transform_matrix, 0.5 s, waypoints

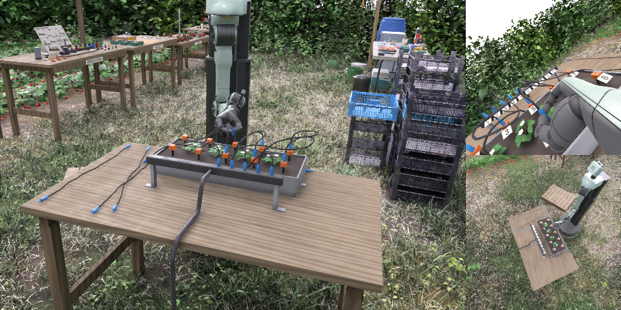R 608 130 920, 75 52 -41, 56 -83 -2, 0, tips 23 43 128, 25 66 130, 8 54 76, -13 52 67. Base. Camera 2285 335 1507, -92 -11 -38, -13 99 3
matrix: 0.352 0.556 0.753 0.608 0.210 -0.831 0.516 0.130 0.912 -0.023 -0.409 0.920; gripper: 0.000; thumb: 0.023 0.043 0.128; index: 0.025 0.066 0.130; middle: 0.008 0.054 0.076; ring: -0.013 0.052 0.067
base: 0.000 0.000 0.000

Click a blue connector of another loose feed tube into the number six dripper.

matrix: 0.330 0.553 0.765 0.641 0.181 -0.832 0.524 0.147 0.927 -0.034 -0.375 0.908; thumb: 0.027 0.065 0.117; index: 0.031 0.043 0.112; middle: 0.008 0.053 0.077
base: 0.000 0.000 -0.001
